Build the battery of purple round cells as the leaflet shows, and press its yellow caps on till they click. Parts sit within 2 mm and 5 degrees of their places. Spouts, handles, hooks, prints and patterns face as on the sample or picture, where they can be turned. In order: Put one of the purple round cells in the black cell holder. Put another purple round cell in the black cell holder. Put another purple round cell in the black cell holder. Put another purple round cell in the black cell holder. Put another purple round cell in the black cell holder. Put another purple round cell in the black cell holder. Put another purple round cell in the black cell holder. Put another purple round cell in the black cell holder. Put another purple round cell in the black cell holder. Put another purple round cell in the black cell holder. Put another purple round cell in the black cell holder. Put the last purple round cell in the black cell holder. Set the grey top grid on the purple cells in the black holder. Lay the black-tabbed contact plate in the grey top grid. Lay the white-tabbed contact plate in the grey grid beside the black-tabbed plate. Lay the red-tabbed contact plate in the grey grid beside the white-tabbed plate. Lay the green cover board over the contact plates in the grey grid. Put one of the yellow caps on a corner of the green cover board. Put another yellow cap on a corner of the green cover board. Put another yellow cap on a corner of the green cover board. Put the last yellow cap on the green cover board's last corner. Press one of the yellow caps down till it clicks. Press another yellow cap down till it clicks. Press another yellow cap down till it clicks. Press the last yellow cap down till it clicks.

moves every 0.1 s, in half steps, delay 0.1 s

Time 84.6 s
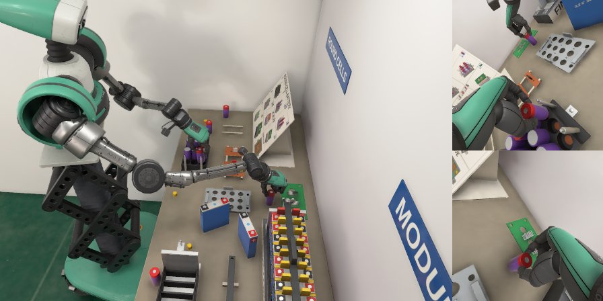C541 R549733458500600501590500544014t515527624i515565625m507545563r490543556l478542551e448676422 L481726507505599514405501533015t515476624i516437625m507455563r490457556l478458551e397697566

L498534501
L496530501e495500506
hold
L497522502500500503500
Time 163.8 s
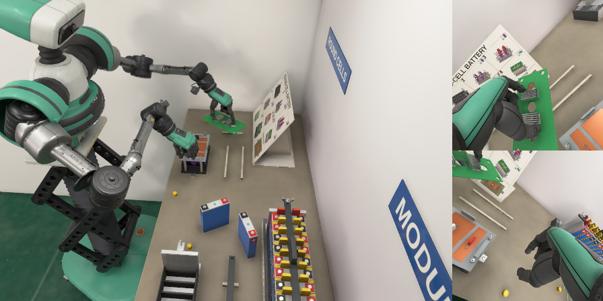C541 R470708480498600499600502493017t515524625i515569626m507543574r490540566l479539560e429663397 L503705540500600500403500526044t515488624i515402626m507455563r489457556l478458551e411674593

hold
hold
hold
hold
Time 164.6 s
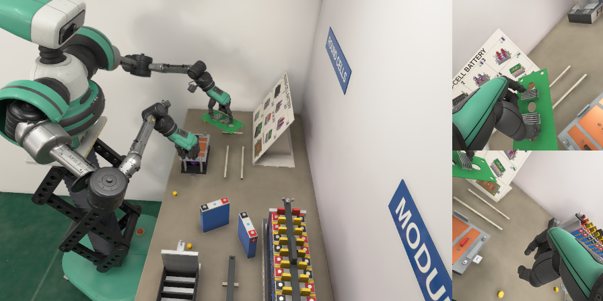C541 R472705475498600499600502491010t516529623i516564624m507543573r490540565l478539559e428662395 L500703538500600501405500531044t515488624i515402626m507455563r489457556l478458551e410673594

R542500398500518500500t499497501i499504501m499500502r500500502l500500501 L455516474502540499500
R543504396500520500500r500500501e463480446 L459516476500540500500
R544506397499522498500t500496501l500500501e465478451 L462518481500540500500
R544506397499522498500 L465518481500540500500
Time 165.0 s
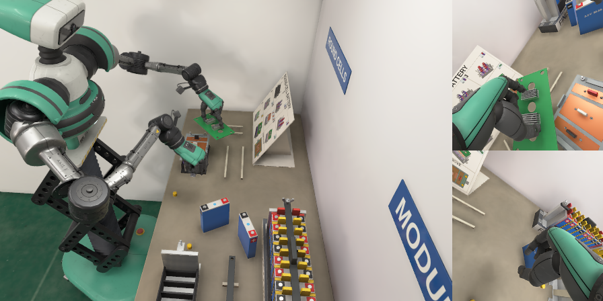C541 R481706455498600500598502478013t515527624i515567625m506543574r490540566l478539559e421659384 L492706533501600502417500556044t515488624i515402626m507455563r489457556l478458551e406672597

R543508396500524500500t500499500 L466518483500540500500
R540508392500524500500 L465516481500540500500
R536508393499526498500 L465518481502540499500
R532506394499526498500 L464520480502540499500t500487499i500510502
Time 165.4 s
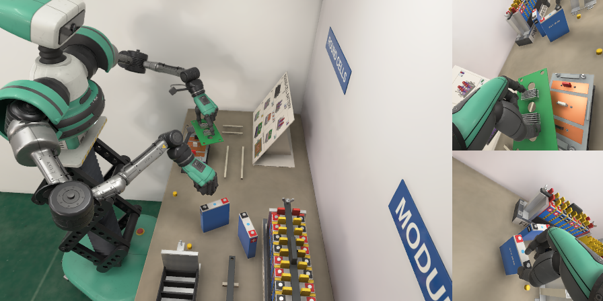C541 R490707434498600500593502463014t515526624i515568625m506543575r490540566l479539560e415656376 L485710529502600502436499577044t515488624i515402626m507455563r489457556l478458551e404671599

R525506392499528498500e473484475 L461522480500540500500
R522506389499528498500e473482475 L461524480500540500500t500486499i500512502
R517506388499528498500e473484478 L464528480500534500500
R512508389500526500500 L468528482500526500500
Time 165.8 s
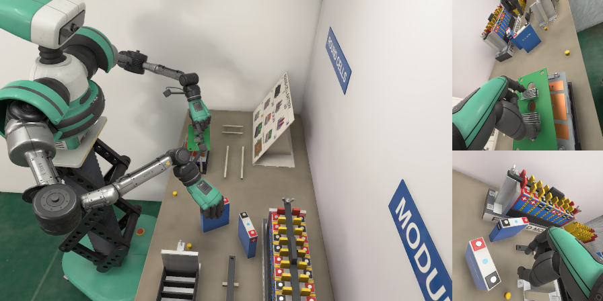C541 R495709411498600500584501445014t515526624i515568625m506543575r490540566l479539560e409653371 L477715525503600503461499592044t515487624i515401626m507455563r489457556l478458551e403672599

R504508388500526500500 L481518489
R498508387499526498500 L492508496500504500500
R491508388499526498500
R489506389499526498500
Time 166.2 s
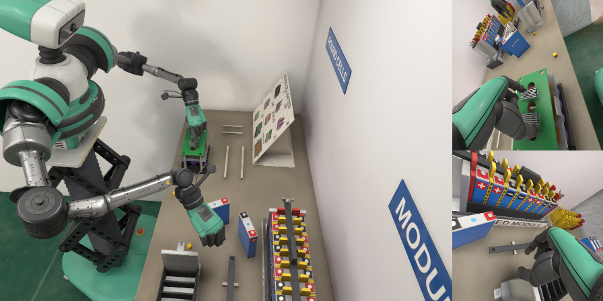C541 R496711388499600500572501431014t515526624i515568625m506543575r490540566l479539560e403651367 L474719523503600502469499595044t515487625i515401626m507455563r489457556l478458551e403673598

R484508388500526500500
R482508390500524500500
R482514390499522498500e479486489
R483522394499522498500 L500498500
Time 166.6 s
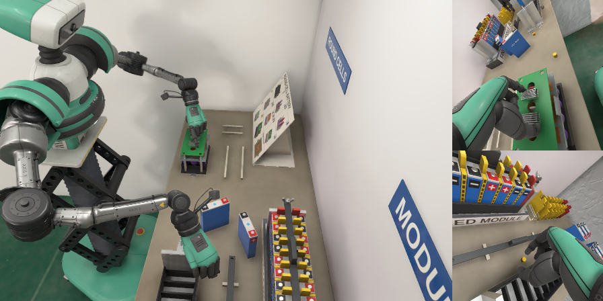C541 R493712365499600500559501419014t515526624i515568625m506543575r490540566l479539560e397649364 L474719523503600502469499595044t515487625i515401626m507455563r489457556l478458551e403673598

R485544405499520498500
R488568423500518500500
R493590455500514500500
R496596482499510498500
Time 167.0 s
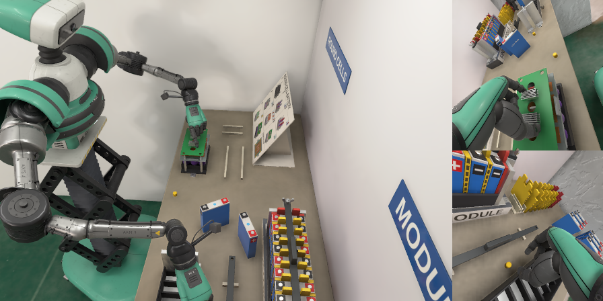C541 R491723347499600501547501412014t515526624i515568625m506543575r490540566l479539560e396650364 L474718523503600502468499595044t515487625i515401626m507455563r489457556l478458551e403673598

R499584498
R500560503
R500530503
hold
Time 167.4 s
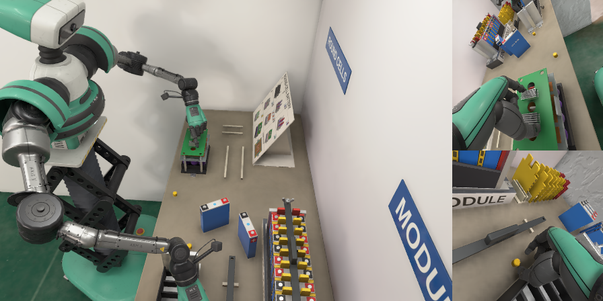C541 R490738346500600500545500410015t515526624i515568625m506543575r490540566l479539560e399657367 L474719523503600502468499595044t515487625i515401626m507455563r489457556l478458551e403673598

R500500500
hold
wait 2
R501510502 L502500499
R501522502500500503500 L502504499502502499500
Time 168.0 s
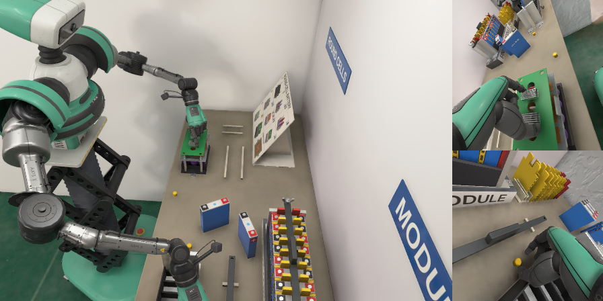C541 R490739346500600500545500410015t515526624i515568625m506543575r490540566l479539560e400657368 L474719523503600502468499595044t515487625i515401626m507455563r489457556l478458551e403673598

R501530502 L502508499
R503526500 L500514500
R501516502 L500516500
L500516500
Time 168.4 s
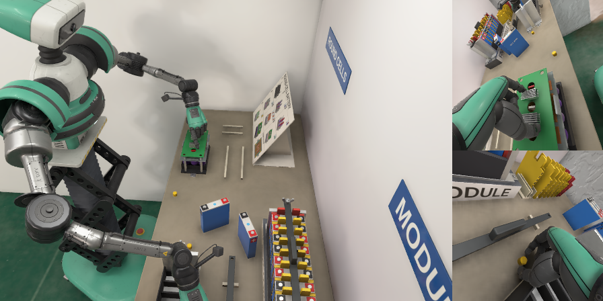C541 R491744347499600500545501411015t515526624i515568625m506543575r490540566l479539560e402660370 L474721523503600503469498595044t515487625i515401626m507455563r489457556l478458551e403673598

hold
hold
hold
R502500499t500505500i500495500 L498500501
R502502499 L500502503498500501500
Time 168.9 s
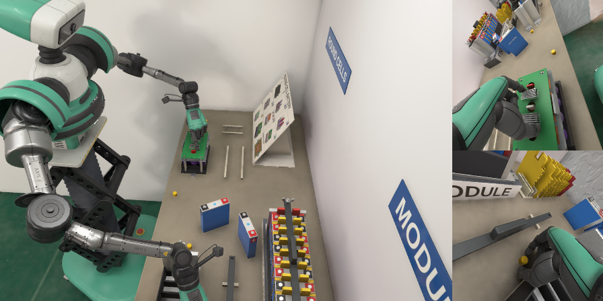C541 R491745347499600500545500410015t515526624i515568625m506543575r490540566l479539560e402660370 L474722523503600503469498595044t515487625i515401626m507455563r489457556l478458551e403674597

R500502500t500505500i500495500 L500506503
Rt500504500i501495500 L500508500
Rt500504500i501495500
Rt500504500i501495500
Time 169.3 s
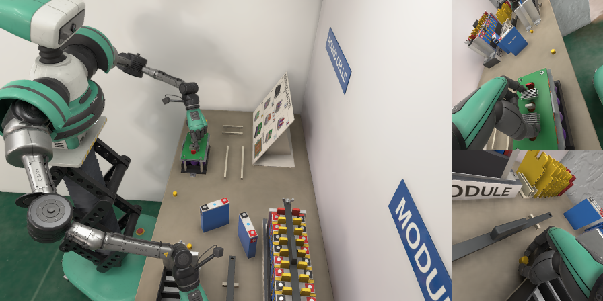C541 R491745347499600500545500410006t515532624i516562626m506543575r490540566l479539560e402660370 L474724523503600502469499595044t515487625i515401626m507455563r489457556l478458551e402674597

Rt500503499i500496499m500500499
Rt501508497i501491497m500500497r500500498l500500498
Rt501513495i502486494r500500497l501500497
Rt501514495i502487495m500500497
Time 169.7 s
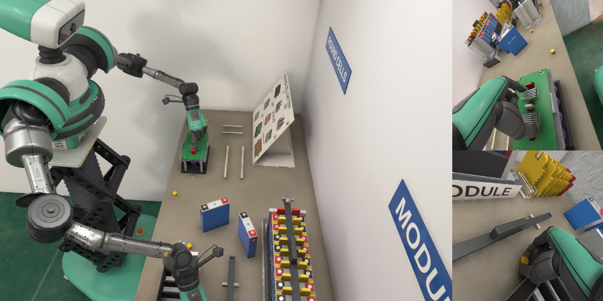C541 R491745347499600500545500410004t515532624i516560626m506544573r490540565l479539559e402660370 L474724523503600502469499595044t515487625i515401626m507455563r489457556l478458551e402674597

Rt501515495i502487495m500500497r500500497l501501497
Rt501515496i502487496m500500497r500500497
Rm500500497l500500498 L498500501
Rm500500497r500500497l500500498
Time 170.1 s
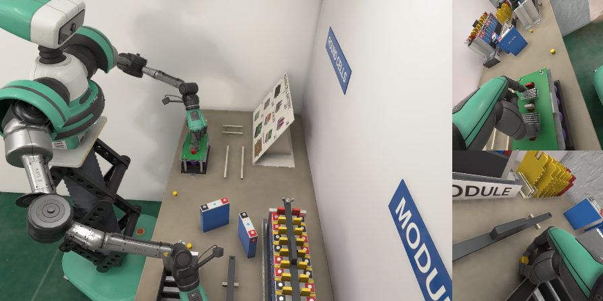C541 R491745347499600500545500410003t515533624i516560625m506544569r490540561l479540555e402660370 L474724523503600502469499595044t515487625i515401626m507455563r489457556l478458551e402674597

hold
Rm500500497r500501497l500501498
hold
Rm500500497r500501498l500501498 Lt499486498
R500488500e501488494 Lt499493499i500506501
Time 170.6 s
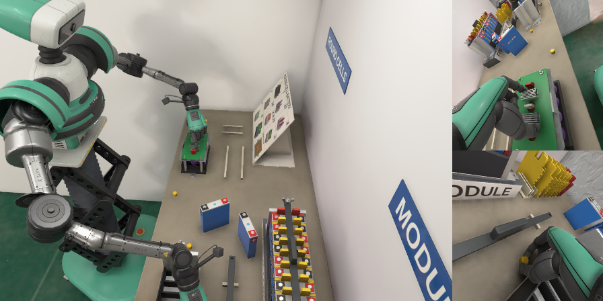C541 R491745347499600500545500410003t515534624i516560626m506544565r490541558l479541553e402660370 L474724523503600502469499595044t515487625i515401626m507455563r489457556l478458551e402674597

R500466500m500501498r499501499 L500500500t501500500i500501500
R500436500 Lt501501500i500499500
R497408500 Lt500502500i500499500
R498390501500498500500r500502499l500501499 Lt500502500i500499500
